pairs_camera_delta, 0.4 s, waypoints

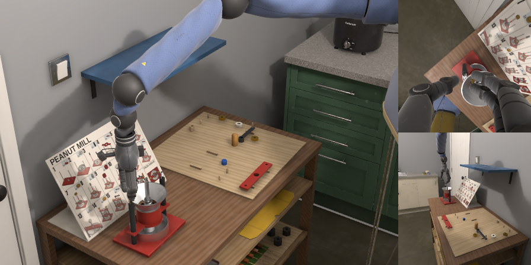R -209 176 1879, 2 85 53, -21 -51 83, 23, tips 0 -23 176, 15 23 178, -15 22 178. Base. Camera 2129, -1 -86 -51

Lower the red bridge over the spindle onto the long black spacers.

position x=+0 y=-25 z=-15 rotation rx=+0.0 ry=+0.1 rz=-0.2 grip=+1 thumb thumb_x=+0 thumb_y=-1 thumb_z=+0 index index_x=+0 index_y=+0 index_z=+0 middle middle_x=+0 middle_y=+1 middle_z=+0 | base forward=+0 left=+0 turn_left=+0.0
